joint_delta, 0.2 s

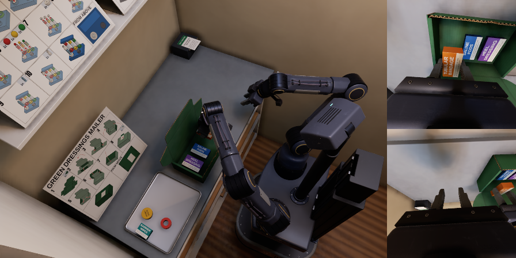R joints -27 -23 0 111 -33 68 26, 353 -236 153, 58 1 -81, 0 100 1, 34. L joints -31 33 18 69 -32 85 44, 469 -32 107, 21 -2 -98, 9 100 0, 40. Torso joints 255. Base. Camera 131 558 1364, 28 -40 -87, -91 -41 -9

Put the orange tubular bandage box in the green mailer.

L507500497532498469508490
